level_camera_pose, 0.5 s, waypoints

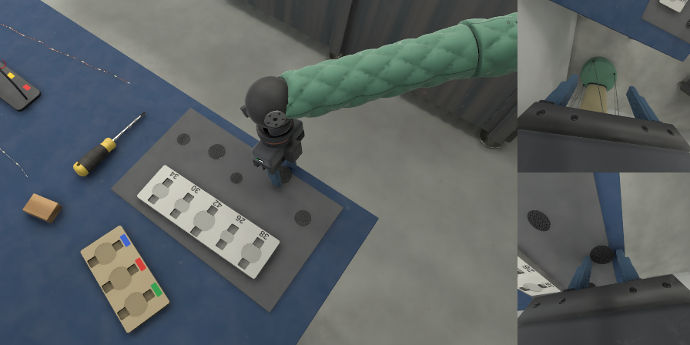R 47 786 385, 15 98 -16, 59 4 80, 45. L 101 499 -68, 2 100 -2, 49 1 87, 89. Camera 799, -1 90 44, 100 1 0
R512697346515598484559504580045 L525625233502600498549501587089

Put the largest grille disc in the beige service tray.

R512697346515598484559504580039
